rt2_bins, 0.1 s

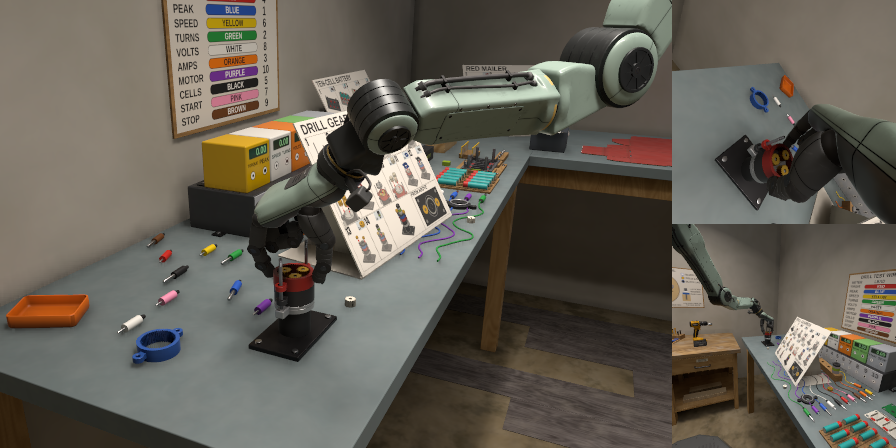R 614 399 104, 5 -23 -97, 98 19 1, 34, tips 20 20 148, 20 91 150, 8 54 76, -13 51 67. Base. Camera 264 1068 443, 37 -87 -34, -92 -40 1

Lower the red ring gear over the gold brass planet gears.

0 128 128 128 128 128 128 177 128 120 129 127 134 129 128 128 128 128 128 128 128 128 128
